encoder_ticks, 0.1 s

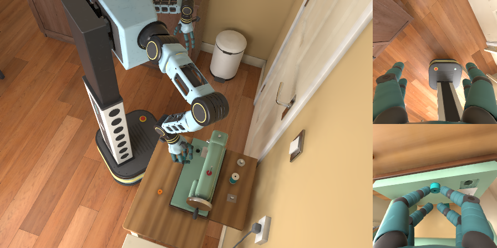R joints -24 95 -81 128 -28 -68 86, 56 -472 104, 23 -47 -85, 89 46 -1, 16, tips 18 -15 131, 19 17 131, -19 11 129, -19 -11 129. L joints 23 21 -40 94 31 -98 129, 437 136 120, 0 0 -100, 0 -100 0, 112, tips 19 66 131, 19 -66 131, -19 -66 131, -19 66 131. Torso joints 790. Base. Camera -312 -855 1308, 33 38 -86, 83 -54 8
1777,3128,1130,3509,1730,1274,3023,16,18,-15,131,19,17,131,-19,11,129,-19,-11,129,2307,2290,1588,3113,2396,937,3518,112,19,66,131,19,-66,131,-19,-66,131,-19,66,131,790,0,0,2048

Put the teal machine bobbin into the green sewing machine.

1826,3142,1194,3528,1779,1316,2882,1,18,-12,130,19,12,129,-19,13,130,-19,-13,130,2306,2290,1588,3114,2397,937,3518,112,19,66,131,19,-66,131,-19,-66,131,-19,66,131,790,0,0,2048
